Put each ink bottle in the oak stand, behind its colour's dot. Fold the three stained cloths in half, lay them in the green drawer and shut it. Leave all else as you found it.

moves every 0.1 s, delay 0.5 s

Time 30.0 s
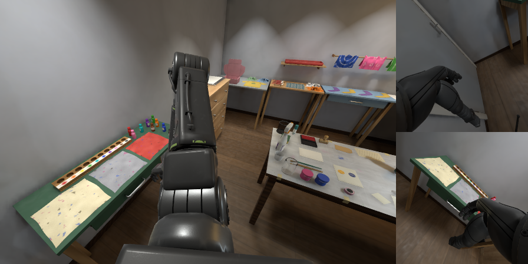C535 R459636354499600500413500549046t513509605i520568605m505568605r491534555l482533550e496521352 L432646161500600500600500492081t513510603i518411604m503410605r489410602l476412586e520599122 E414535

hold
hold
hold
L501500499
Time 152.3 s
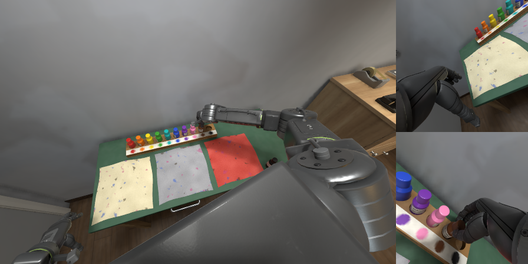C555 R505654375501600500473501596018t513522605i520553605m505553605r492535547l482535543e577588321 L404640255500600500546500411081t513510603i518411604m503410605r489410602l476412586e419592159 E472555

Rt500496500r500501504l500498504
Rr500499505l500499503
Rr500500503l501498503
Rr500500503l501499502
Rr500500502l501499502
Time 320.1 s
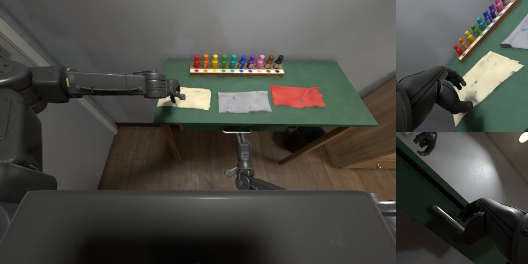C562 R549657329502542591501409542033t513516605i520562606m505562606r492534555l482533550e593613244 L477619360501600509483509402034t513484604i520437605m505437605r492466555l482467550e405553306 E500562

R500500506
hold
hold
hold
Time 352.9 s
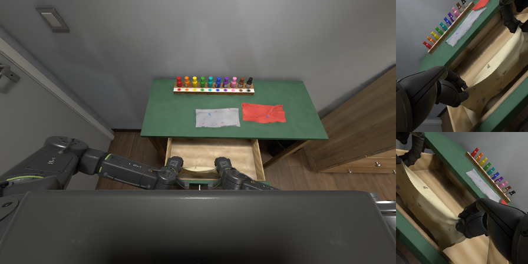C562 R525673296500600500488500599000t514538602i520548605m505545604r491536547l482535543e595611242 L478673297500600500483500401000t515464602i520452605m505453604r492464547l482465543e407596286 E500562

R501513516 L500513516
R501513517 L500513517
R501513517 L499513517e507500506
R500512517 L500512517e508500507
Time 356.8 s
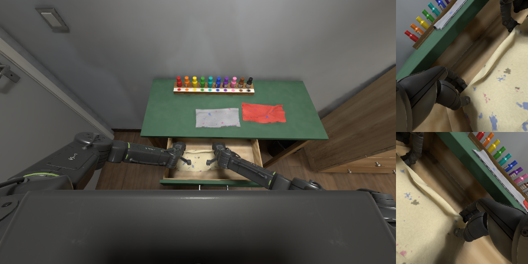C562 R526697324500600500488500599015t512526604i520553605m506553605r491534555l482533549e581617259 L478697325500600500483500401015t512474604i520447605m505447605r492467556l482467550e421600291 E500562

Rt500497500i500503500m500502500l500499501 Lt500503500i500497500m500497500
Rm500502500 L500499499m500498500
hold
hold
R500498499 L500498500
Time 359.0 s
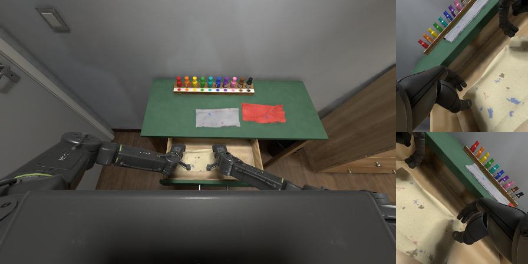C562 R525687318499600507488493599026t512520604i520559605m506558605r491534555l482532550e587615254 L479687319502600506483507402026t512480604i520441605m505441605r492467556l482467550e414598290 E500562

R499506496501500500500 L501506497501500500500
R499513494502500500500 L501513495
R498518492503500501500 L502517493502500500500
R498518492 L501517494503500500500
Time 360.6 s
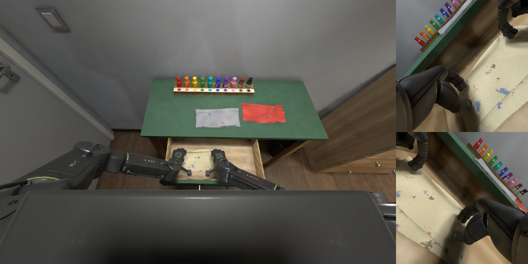C562 R524697315499599510488490599026t512520604i520559605m506558605r491534555l482532550e581618250 L479697317502599510483510402026t512480604i520441605m505441605r492467556l482467550e419605285 E500562

R500502499 L500502499
hold
hold
hold
hold
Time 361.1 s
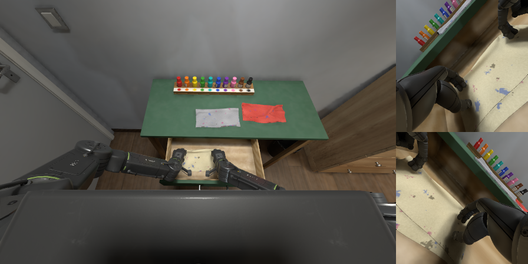C562 R524697316499599510488490599026t512520604i520559605m506558605r491534555l482532550e581618250 L479697317502599510483510402026t512480604i520441605m505441605r492467556l482467550e420604286 E500562

R500501499 L500501499
L500501497
R501501497t501500500 L501500496
R501500497t501499500 L501500494t501501501
R501500496 L502500494
R501500496 L502500494
R501500496 L502501494
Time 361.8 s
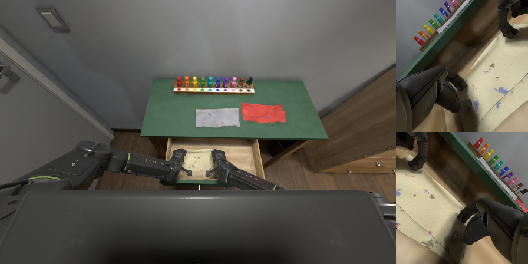C562 R524698316499599510488490599026t512520604i520559605m506558605r491534555l482532550e581619250 L479698317502599510483510402026t512480604i520441605m505441605r492467556l482467550e420605286 E500562

R501500496t500498501 L502501494t501503500
R501500496 L502501493t501504500
R501500496t500498501 L502500493
R502501496t500497500 L502500494t501505501
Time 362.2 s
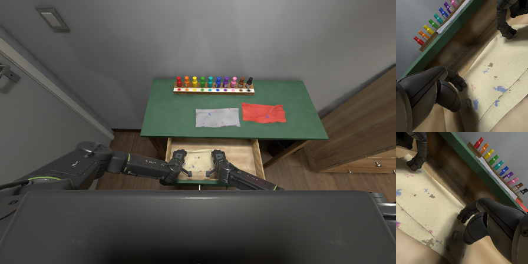C562 R524698315499599510488490599025t513521604i520559605m506558605r491534555l482532550e581618249 L480698315502599510483510402025t512478605i520441605m505441605r492467556l482467550e420605285 E500562

L501500495
hold
R500500499
R500500499t499496501
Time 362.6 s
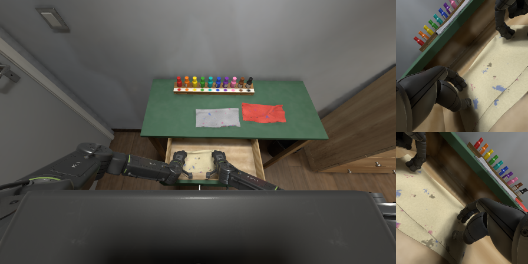C562 R525698314499599510488490599025t513521605i520559605m506558605r491534555l482532550e582618249 L480698314502599510483510402025t513478604i520441605m505441605r492467556l482467550e420606285 E500562

hold
R500499499 L500500499
R500495499 L500495499
R500489499e507496503 L500489499
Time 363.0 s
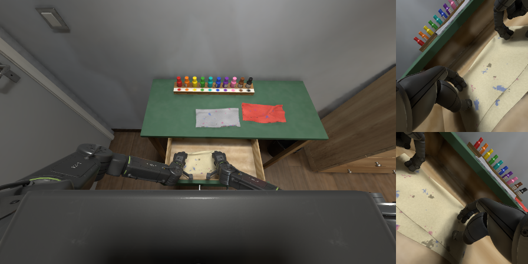C562 R525698313499599510488490599026t513520604i520559605m506558605r491534555l482532550e582618248 L481698312502599510483510402027t513480605i520441605m505441605r492467556l482467550e420606284 E500562

R500483499t500499500 L500483500t500501500
R501480500t500502499m500501500 L500481500t499499500
R500479500 L500479501t499498500e491489507
R500477502499500500500i500501500 L499476502m500499500e490487509
R499471503 L499470504499500500500
R500465505498500500500t500499500i500501500m500501500 L498464507498500500500t500501500i500499501m500499500
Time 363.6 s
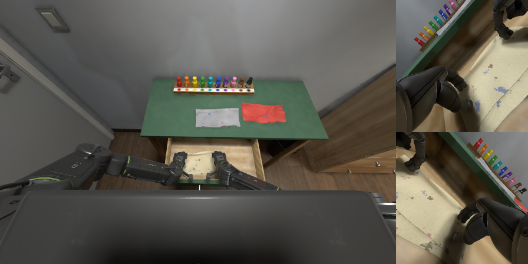C562 R525696313499599510488490599029t512517605i520559605m506558605r491534555l482532550e584617249 L481696312502599510483510402029t513483605i520441605m505441605r492467556l482467550e418605285 E500562

R500459506498500500500 L498459509498500500500m500499500
R500456507498500499500i500501500m500501500 L498456508497500500500i500499500m500499500e484476512
R499454507498500499500 L498455509m500499500e485474513
R499454508497500499500t500499500i500501500m500501500 L498455510497501501500t500501500i500499500m500499500e486473513
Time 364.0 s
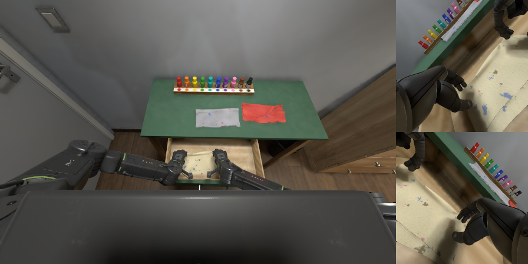C562 R525688313499600510488490599027t513519604i520559605m506559605r491534555l482532550e588616249 L480688313502599510483510402027t512481605i520441605m505441605r492467556l482467550e415601287 E500562

R500456512497500500500i500501500 L497456514i500499500m500499500e488474512
R500460518497500500500t500498500i500501500m500501500 L498459519497501501500i500499500m500499500e490474512
R500467529 L498467530e494475513
R500475539498500500500i500501500m500501500 L498475540498500500500t500501500i500499500m500499500e499476515
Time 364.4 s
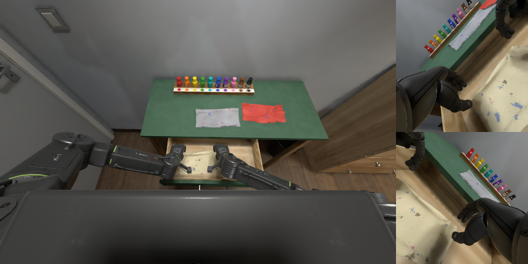C562 R525674315499600507488493599029t512519604i520560605m506560605r491534555l482532550e592613252 L480674316502600507483507402029t512482605i520440605m505440605r492467556l482467550e409593291 E500562

R500485548 L498485548
R500492552499500500500e487494536 L498492553499499500500i500499500m500499500
R500496554499500500500 L499496554499500500500
R501497554t500499500i500501500m500501500 L499497554499500500500t500501500
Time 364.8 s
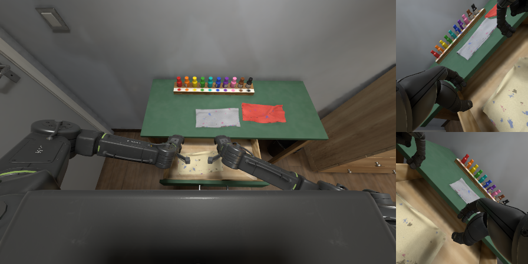C562 R525659320499600504488496599031t512517604i520561605m506561605r491534555l482532550e594610259 L479659321501600504482504402031t512483605i520439605m505439605r492467556l482467550e405583295 E500562

R501497553499500500500 L499497553e517489516
R500497551 L498497550i500499500m500499500
R500497545 L498496545500500500500
R500497538 L498497539
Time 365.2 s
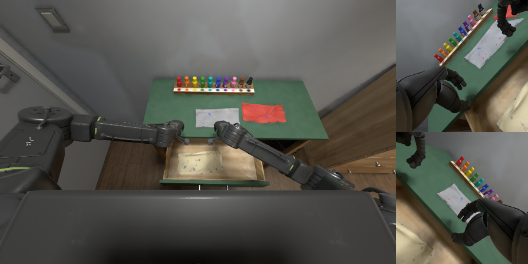C562 R525654337500600502488498599033t512517604i520562605m506562605r491534555l482532550e590608271 L478654338500600502483502402033t512483605i520438605m506438606r492467556l482467550e407577300 E500562

R500498529 L500498529
R500498520500500500500 L500498520500500500500
R501499511 L500498511
hold
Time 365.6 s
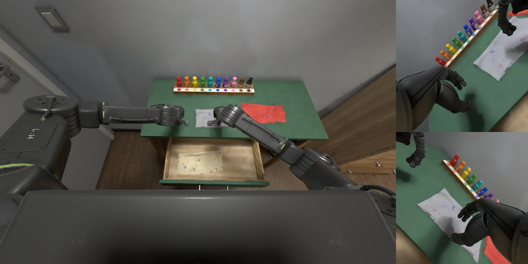C562 R525653356500600500488500599034t512516604i520563605m506563605r491534555l482532550e583605281 L478653357500600501482501402034t512484605i520437605m506437606r492467556l482467550e413574305 E500562

hold
hold
B500499500
B503491500
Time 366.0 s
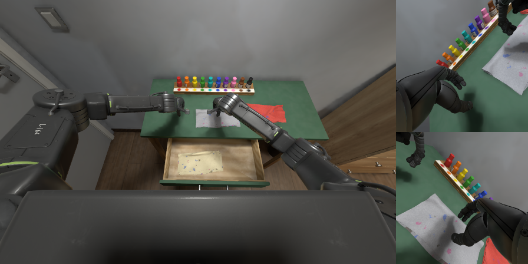C562 R525653366500600500488500599034t512516604i520563605m506563605r491534555l482532550e579603286 L478653367500600500482500402035t512484605i520437605m506437606r492467556l482467550e417573307 E500562

B509477500
B514463500
B517454500
B518451500
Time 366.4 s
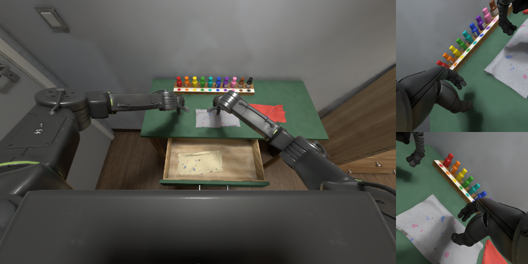C562 R526653367500600500488500599034t512516604i520563605m506563605r491534555l482532550e579603287 L478653368500600500482500402035t512484605i520437605m506437606r492467556l482467550e417573308 E500562

B517455500
R496498497 B513466500
B507481500
hold
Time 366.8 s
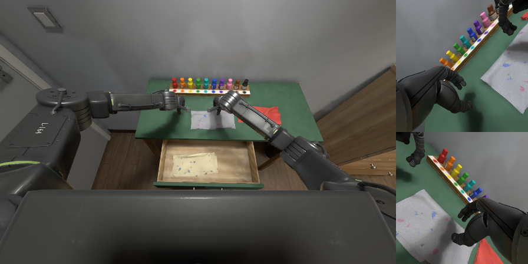C562 R527653367500600500488500599034t512516604i520563605m506563605r491534555l482532550e580603287 L479653368501600500482500402035t512484605i520437605m506437606r492467556l482467550e419573308 E500562

hold
hold
hold
hold
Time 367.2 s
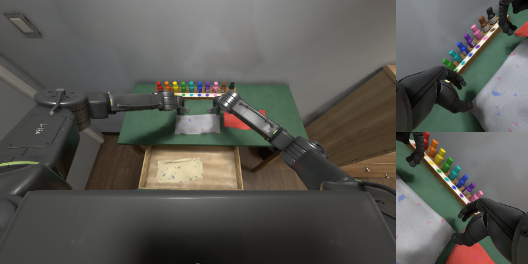C562 R524653366499600500488500599034t512516604i520563605m506563605r491534555l482532550e576603286 L477653367500600500482500402035t512484605i520437605m506437606r492467556l482467550e414573306 E500562

hold
hold
hold
hold
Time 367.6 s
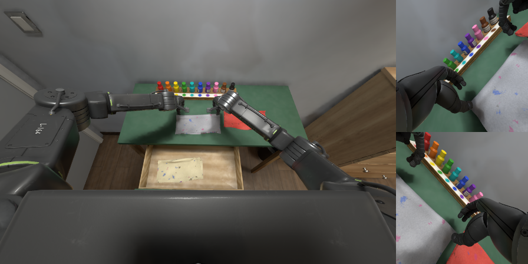C562 R526652367500600500488500599034t512516604i520563605m506563605r491534555l482532550e580603287 L478653368501600500482500402035t512484605i520437605m506437606r492467556l482467550e418573308 E500562

hold
hold
R500501500 L500501499i500501500m500501500
R500508502500499500500 L499508499500499500500
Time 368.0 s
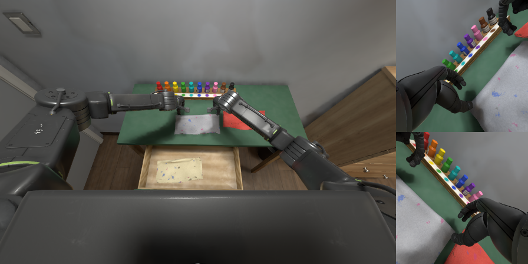C562 R525653367500600500488500599034t512516604i520563605m506563605r491534555l482532550e579603287 L478653367500600500482500402035t512484605i520437605m506437606r492467556l482467550e417573307 E500562

R499516504t500501500m500499500 L497516499500498500500
R498523505500498500500i500499500 L496523499
R498526505 L496526500500498500500
R499525504 L497526499
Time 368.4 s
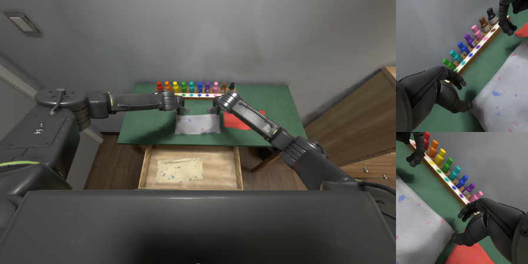C562 R525653367500600500488500599034t512516604i520563605m506563605r491534555l482532550e579603287 L478653368500600500482500402035t512484605i520437605m506437606r492467556l482467550e417573307 E500562

R499523502 L499523499
R500517500 L499517499
R500512499 L500511499
R500508499 L500508498
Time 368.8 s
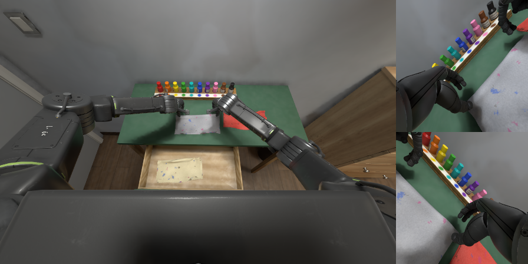C562 R525660369500600499486501599033t512517604i520562605m506562605r491534555l482532550e576604287 L477660368500600500484500401034t512484605i520438605m506437606r492467556l482467550e419578307 E500562

R500506499 L500506499
R500506499 L500506499
R500505499 L500506499
R500503499
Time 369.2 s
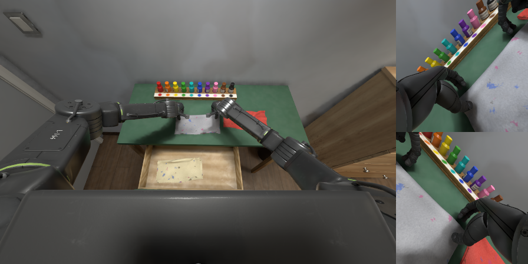C562 R525667369500600499486501599033t512517604i520562605m506562605r491534555l482532550e572606287 L476667368500600500485500401034t512484605i520438605m506437606r492467556l482467550e422582305 E500562

Rt500502500i500498500m500498500 Lt501498500i500502500m500502500
R500501498t501504500l500500499 L500501498t501493499i500503500m500503499r500499499e503499502
R500501497t501501500m500498500l500501500 L500501497t501497500m500503500
R500501496t501502500i500499500 L500501496t501496499
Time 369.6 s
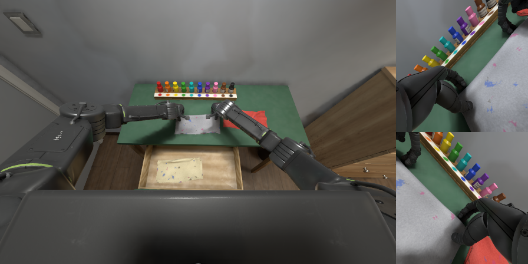C562 R525669369500600500486500599033t512517604i520562605m506562605r491534555l482532550e571606287 L476669368500600500485500401034t512484605i520438605m506437606r492467556l482467550e423584305 E500562

R500501496t501507499i499496499m499496499r500500499l501500499 L500501495t501490498i499504499m500504499r500500499l501500499
R500501496t501503501i500496500m500496500r501500500l501500500 L500501495t502483496i499508498m499508497r500500497l501500498
R500501495t501501500i500499500m500499500 L500501495t502482495i499508498m499508497
Rt502508499i500496500m500496499r500500499l500500499 L500500496i500507499m500507498l501500498
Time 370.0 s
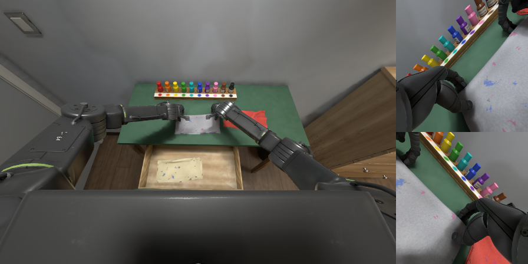C562 R525670369500600500486500599029t512518604i520560605m506560605r491534555l482533550e571606287 L476670368500600500485500401029t512482605i520440605m506440605r492466555l482467550e423583306 E500562

R500501495t503515496i499492498m500492497r499500497l500500498 L500500495t501493498i500505499r499500498l500500498
R500501495t503516495i499492498 L500499495m500504499r499500498
R501501495t502512496i499493498m500493498r500500498l501500498 L500500495t500495499i499504499r500500498l500500498
R501499495r500500498l501500498 L500499495m500504500r500500498
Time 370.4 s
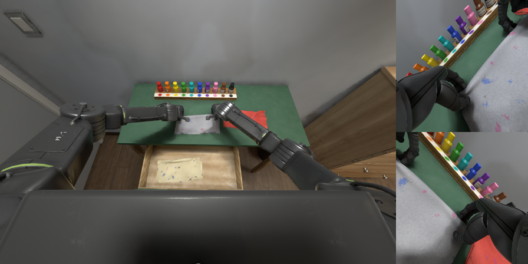C562 R525670368500600500486500599022t511522604i520557605m505557605r492534555l482533550e572607286 L476670366500600500485500401008t514467601i519447604m505447603r492466553l482467548e423584305 E500562

R501499495t500504499i500496499m499496499r500500498 L500499495t500495498i499505499r500499498l500499498
R500499495i500495499m499496499r500500498l500500498 L500499495t500494498i500506499m500505499r500499498
R500500496t500505499m500496499r500500498l500500498 L500500495
R500500496t500506499i499495499m500495499r500500498 L500500495t500493497i500506498m500505498r500499499l500499499
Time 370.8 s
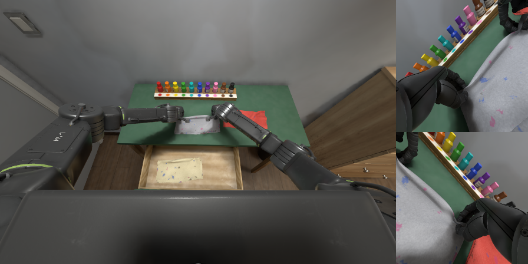C562 R525670367500600500486500599001t514537600i519550603m505550603r491534553l482533548e572607285 L476670365500600500485500401000t514463601i519450603m505451602r492466550l482467546e422584304 E500562

R500500496t501506498i499494499r500501498l500501498 L500500495t500492497i499506498
R500500496t501507497m500494498 Lr500499499l500499499
Ri499493498m500493498r500501499
Rt501508497r500501499l500501499 Li499507498m499505498
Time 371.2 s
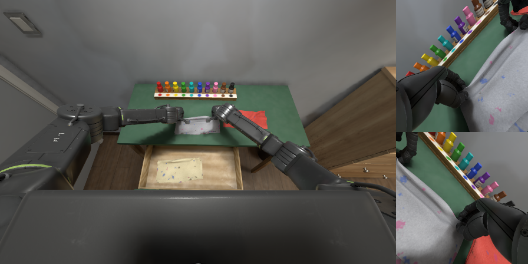C562 R525670366500600500486500599000t514537601i519549604m505549603r492534550l482533545e573607284 L476670364500600500485500401000t515463601i519451604m505452603r492465548l482466544e421584304 E500562

Ri499493497
Ri499492498m499493497 Lt500491497
R500499498t501509497r499501499 L500499498m500506498
R500495497 L500495497
